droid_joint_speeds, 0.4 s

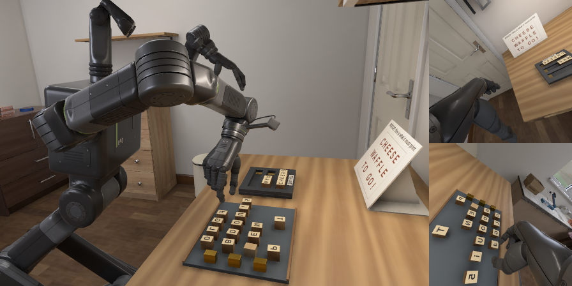R joints 122 21 -120 100 -67 104 6, 430 -168 71, 0 0 -100, -47 -88 0, 17, tips 15 24 124, 15 70 126, 7 43 74, -10 40 66, -21 39 60. L joints 124 76 -70 123 92 -99 47, 390 320 282, 0 0 -100, -100 0 0, 96, tips 15 12 123, 21 -106 124, 4 -106 125, -13 -107 122, -28 -104 102. Torso joints 191. Base. Camera 508 -850 406, -14 95 -28, 99 14 -5

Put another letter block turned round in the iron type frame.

[-0.09, 0.31, -0.06, -0.28, 0.66, -0.24, 1.20, 0.81, 0.000, 0.000, 0.000, 0.000, 0.000, 0.000, 0.000, 0.000, 0.000, 0.000, 0.000, 0.000, 0.000, 0.000, 0.000, 0.00, 0.00, 0.00, 0.00, 0.00, 0.00, 0.00, 0.00, 0.000, 0.000, 0.000, 0.000, 0.000, 0.000, 0.000, 0.000, 0.000, 0.000, 0.000, 0.000, 0.000, 0.000, 0.000, 0.000, 0.000, 0.000, 0.000]
